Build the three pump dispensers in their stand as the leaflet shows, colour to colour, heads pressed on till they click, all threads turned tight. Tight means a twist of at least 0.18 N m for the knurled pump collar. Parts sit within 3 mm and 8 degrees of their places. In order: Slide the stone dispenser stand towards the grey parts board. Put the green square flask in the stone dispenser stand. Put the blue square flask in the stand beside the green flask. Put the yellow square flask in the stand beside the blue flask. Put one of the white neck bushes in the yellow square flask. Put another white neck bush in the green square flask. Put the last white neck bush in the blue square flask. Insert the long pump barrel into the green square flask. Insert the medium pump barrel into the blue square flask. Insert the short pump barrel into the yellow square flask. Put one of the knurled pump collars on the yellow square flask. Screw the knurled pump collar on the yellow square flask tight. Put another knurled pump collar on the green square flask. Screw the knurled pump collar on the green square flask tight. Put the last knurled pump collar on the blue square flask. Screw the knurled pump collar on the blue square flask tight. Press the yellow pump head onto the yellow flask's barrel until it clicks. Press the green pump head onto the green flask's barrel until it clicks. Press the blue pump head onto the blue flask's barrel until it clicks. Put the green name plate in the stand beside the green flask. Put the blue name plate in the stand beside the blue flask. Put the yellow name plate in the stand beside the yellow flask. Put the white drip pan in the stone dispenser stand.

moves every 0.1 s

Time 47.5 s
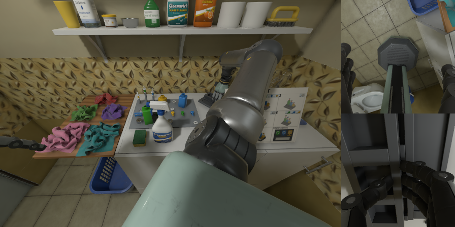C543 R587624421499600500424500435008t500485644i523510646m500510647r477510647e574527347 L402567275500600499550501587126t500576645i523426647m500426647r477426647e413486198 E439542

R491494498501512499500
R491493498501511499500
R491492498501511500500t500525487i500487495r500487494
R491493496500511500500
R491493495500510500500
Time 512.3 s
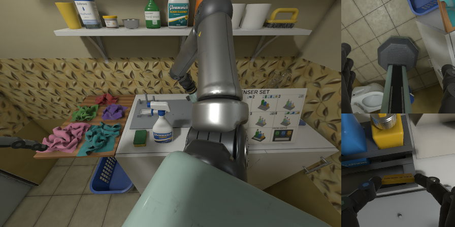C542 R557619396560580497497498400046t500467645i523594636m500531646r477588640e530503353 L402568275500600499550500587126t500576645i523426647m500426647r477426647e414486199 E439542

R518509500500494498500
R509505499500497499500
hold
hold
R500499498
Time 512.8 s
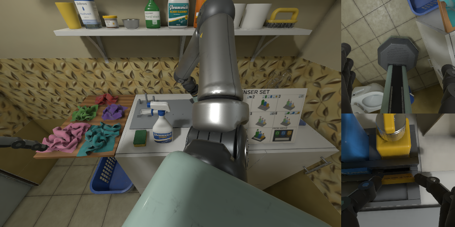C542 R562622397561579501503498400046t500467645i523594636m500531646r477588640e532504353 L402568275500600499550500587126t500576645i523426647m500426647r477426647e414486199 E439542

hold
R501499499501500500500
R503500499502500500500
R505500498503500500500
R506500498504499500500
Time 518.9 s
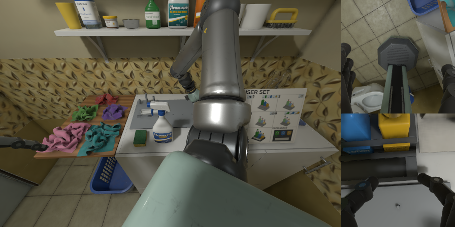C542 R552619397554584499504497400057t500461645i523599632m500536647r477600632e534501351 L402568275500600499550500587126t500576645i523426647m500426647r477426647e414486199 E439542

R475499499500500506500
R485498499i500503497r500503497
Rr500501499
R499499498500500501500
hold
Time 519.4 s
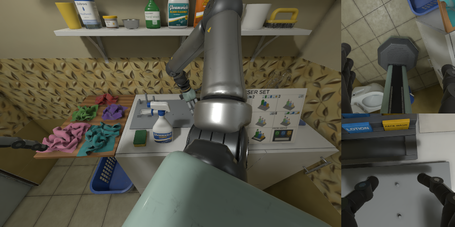C542 R542619397548588499504497400057t500461645i523602629m500536647r477603629e536502351 L402568275500600499550500587126t500576645i523426647m500426647r477426647e414486199 E439542

R501499499
Rt500498501i500499501m500503500r500498501
Rt500489503i500492506m500511502r500492506
Rt500479503i500482512m500524502r500482512
Rt500469500i500476515m500527500r500477514
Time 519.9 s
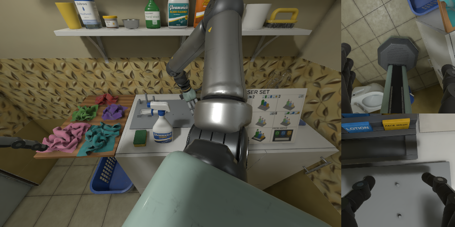C542 R542619397548588499504497400078t500452647i523595635m500548649r477595635e536502351 L402568275500600499550500587126t500576645i523426647m500426647r477426647e414486199 E439542

Rt500472498i500479512m500526498r500479512
Rt500482497
Rt500491497
hold
Rt500497499
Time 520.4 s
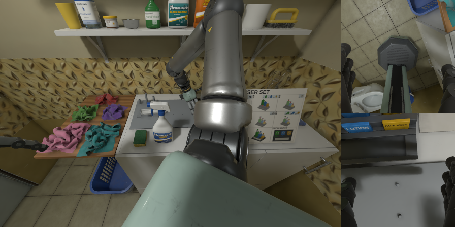C542 R542619397548588499504497400126t500426645i523574647m500574647r477574647e536502351 L402568275500600499550500587126t500576645i523426647m500426647r477426647e414486199 E439542

R494499498500500501500t500502500i500496500m500497500r500496500
R484498498500499503500t500507500i500493500m500493500r500493500
R472498499500499506500t500510500i500491500m500491500r500491500
R461497499499500508500t500510499i500490499m500490499r500490499
R454497499499500509500t500509499i500490499m500490499r500490499
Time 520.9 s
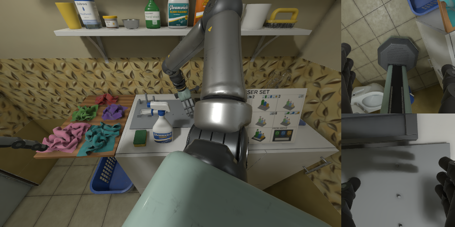C542 R530618397540591499505497400111t500435645i523564647m500563647r477563647e535502352 L402568275500600499550500587126t500576645i523426647m500426647r477426647e414486199 E439542

R452498498500499510500t500508500i500489500m500490500r500490500
R453498498500499511500t500506500i500490500m500490500r500490500
R453497499500499510500t500506500i500489500m500489500r500489500
R453497499499499510500t500507500i500489500m500488500r500488500
R452497498499499510500t500508500i500488500m500488500r500488500
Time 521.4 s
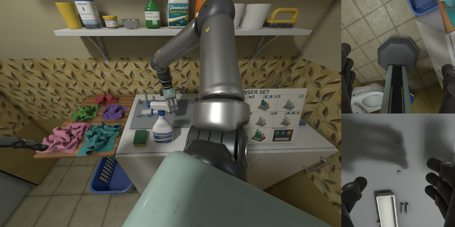C542 R503618397523597499507497400085t500444645i523547646m500547647r477547646e531504353 L402568275500600499550500587126t500576645i523426647m500426647r477426647e414486199 E439542

R452498499500500510500t500509500i500488500m500488500r500488500
R453498499500500511500t500509500i500488500m500489500r500489500
R454499499499499511500t500510500i500488500m500489500r500489500
R455502498499499510500t500510500i500488500m500488500r500488500
R465507498500500508500t500510500i500488500m500488500r500488500
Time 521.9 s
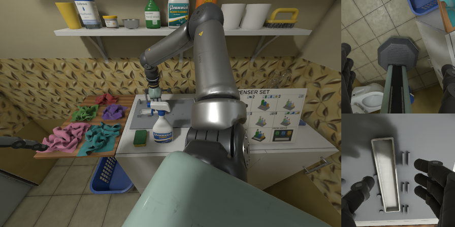C542 R476618397505600497509497400056t500457645i523530647m500530647r477530647e526508356 L403568275500600499550501587126t500576645i523426647m500426647r477426647e414486199 E439542

R482514499500500504500t500510500i500488500m500488500r500488500
R495514499500500502500t500511500i500493500m500490500r500490500
R500506499t500511500i500495500m500495500r500495500
R501500498t500512500i500496500m500496500r500496500
Rt500512499
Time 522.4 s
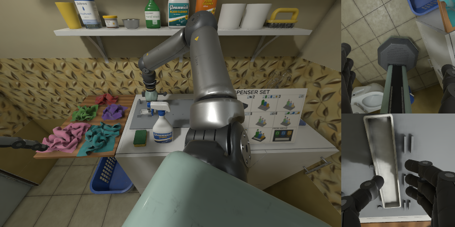C542 R471624397501600497509497400029t500471646i523518647m500518647r477518647e524511358 L403568275500600499550501587126t500576645i523426647m500426647r477426647e414486199 E439542

Rt500504499i500499500r500499500
Rt500507498i500495499m500495499r500496499
Rt500502500i500499500m500499500r500499500
R500501499t500504500m500501500
R500504499t500503500m500502500r500501500
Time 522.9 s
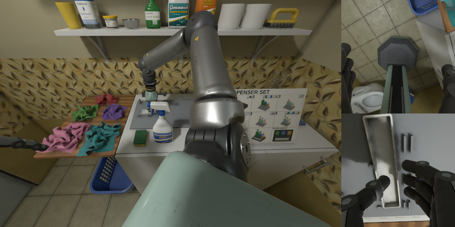C542 R471624397501600497509497400018t500479645i523515646m500515647r477515646e524512358 L403568275500600499550500587126t500576645i523426647m500426647r477426647e414486199 E439542

R500505499500499500500t500506498i500497499m500497499r500497499
R500504499t500500501i500501500m500501500r500501500
R500504499t500501500i500501500m500499500r500501500
R500504498t500500501m500502500
R500504498
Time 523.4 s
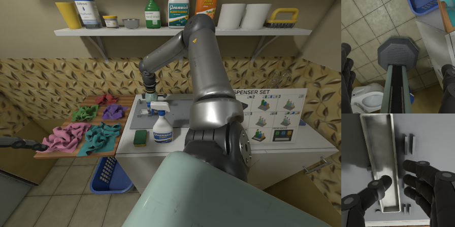C542 R471627397501600497510497401015t500482644i523515646m500515646r477515646e523513359 L403568275500600499550500587126t500576645i523426647m500426647r477426647e414486199 E439542

R500504499m500501500
R501504499
R501504499
R500504499
R500503499
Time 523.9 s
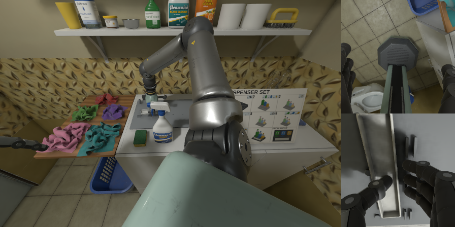C542 R471630397501600497510497400016t500482645i523515646m500516646r477516646e522515360 L403568275500600499550500587126t500576645i523426647m500426647r477426647e414486199 E439542

R500502498
R500499499
R501498499r500501501
hold
hold
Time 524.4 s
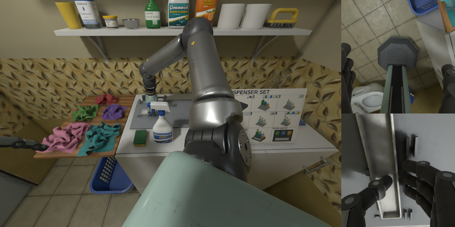C542 R471630397501600497510497400016t500482645i523515646m500516646r477516647e522515360 L403568275500600499550500587126t500576645i523426647m500426647r477426647e414486199 E439542

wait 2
Rr500499500
R500499498t500504500i500496500m500497500r500496500
Rt500505500m500496500r500495500
Ri500495500m500496500r500497500
Rt500505500i500495500m500496500r500500499
Rt500505500i500495500m500496500r500500499
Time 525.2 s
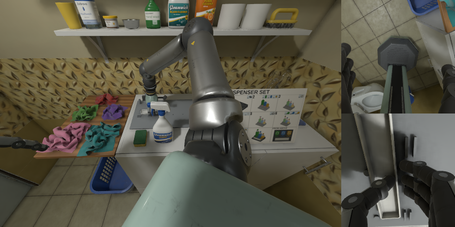C542 R471631397501600497510497401007t500487645i523510647m500512646r477515647e522515360 L403568275500600499550500587126t500576645i523426647m500426647r477426647e414486199 E439542

Rt500505500i500495500m500496500
Rt500505500i500495500m500496500
Rt500499500i500499500m500496500
Rt500501499i500499499m500501500
R501500499t500506497i500497498m500499499r500497499
Rt500510496i500495498m500497499r500495499
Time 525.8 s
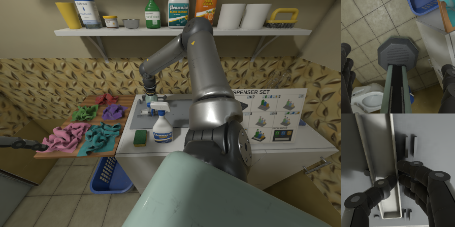C542 R471631397501600497510497401001t500490645i523507647m500508646r477515647e522515360 L403568275500600499550500587126t500576645i523426647m500426647r477426647e414486199 E439542

R500500499t500512495i500494498m500495498r500493498
Rt500510496i500493498
Ri500493497m500494497
hold
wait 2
R501488499
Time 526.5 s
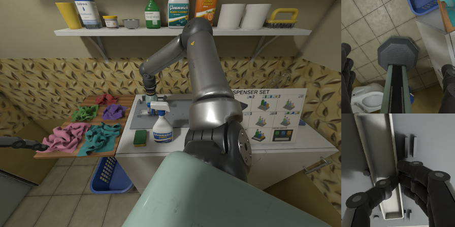C542 R471631397501600497509497400000t500492644i523507647m500508646r477514647e522515360 L403568275500600499550500587126t500576645i523426647m500426647r477426647e414486199 E439542

R502478500
R507475500500503501500
R514479501500508500500
R523487503500513500500i500496499r500498499
R529495505500516500500
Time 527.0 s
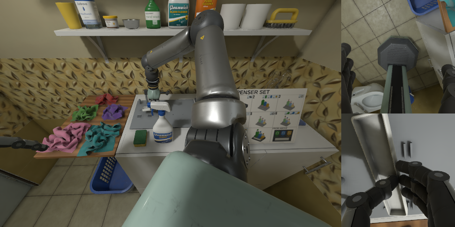C542 R477621399500600497498497400000t500492645i523506646m500508646r477511646e530511358 L403568275500600499550500587126t500576645i523426647m500426647r477426647e414486199 E439542

R532499506500517500500
R533499506500518500500
R532499505500518500500
R532499505500518499500
R532498506500518499500
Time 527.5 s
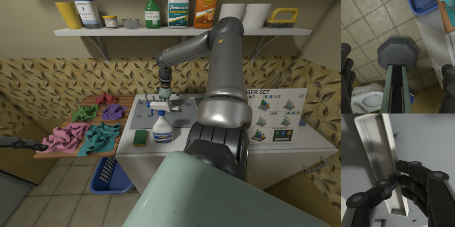C542 R494621402499600497465497406000t500492644i523506646m500508646r477511646e545515357 L402568275500600499550500587126t500576645i523426647m500426647r477426647e414486199 E439542

R533499506500518500500i500495498m500494498r500496499
R532499505500518500500t500506497i500497499r500498500
R532499505500517500500t500506497r500499500
R520499503500511500500
Rt500507497i500499500
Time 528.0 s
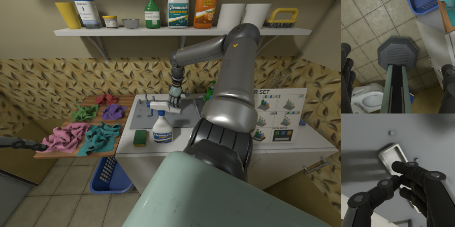C542 R509621406497600498438496421000t500496643i523500645m500509647r477508645e557518355 L402568275500600499550500587126t500576645i523426647m500426647r477426647e413486199 E439542

hold
R500499498500500500500
R498498498500497500500t500503498i500502500m500495498r500501500
R494497497500494500500t500495500i500509501m500501499r500504501
R489496496500490500500t500487502i500514502m500506500r500507502
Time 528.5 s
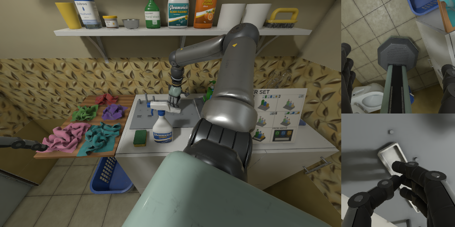C542 R508621406498600497440496420000t500496643i523501645m500509647r477508645e556518355 L402568275500600499550500587126t500576645i523426647m500426647r477426647e414486199 E439542

R485495495501486500500t500486502i500514502m500507500r500507502
R483494495501484500500i500509501r500505501
R482494495500483500500
R483496495500484500500t500498500m500501500
R484500495501485500500
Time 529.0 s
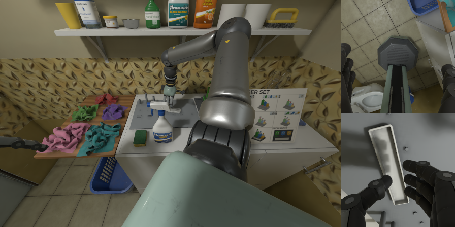C542 R499619404499600497467497406017t500482645i523516646m500516647r477516647e548515356 L402568275500600499550500587126t500576645i523426647m500426647r477426647e414486199 E439542

R489507495501489500500
R495514497500495500500
R499512498
R500505499
hold
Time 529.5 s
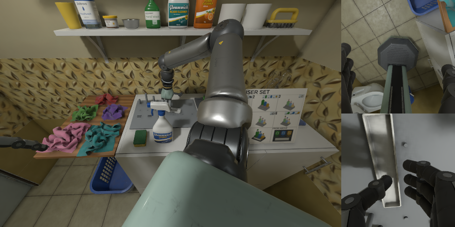C542 R495624403499600497477497403017t500482645i523516646m500516647r477516647e545516358 L402568275500600499550501587126t500576645i523426647m500426647r477426647e414486199 E439542

hold
hold
hold
hold
R501501498500499500500
R502504498
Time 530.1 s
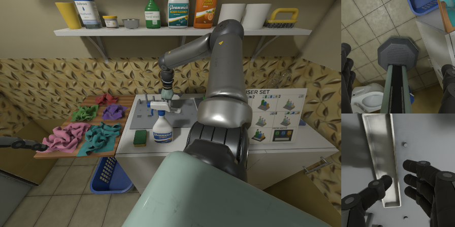C542 R495624403499600497478497403017t500482645i523516646m500516647r477516647e545516358 L402568275500600499550500587126t500576645i523426647m500426647r477426647e414486199 E439542

R502505498
R501504498
R501504498501499500500
R501504498
R501504498
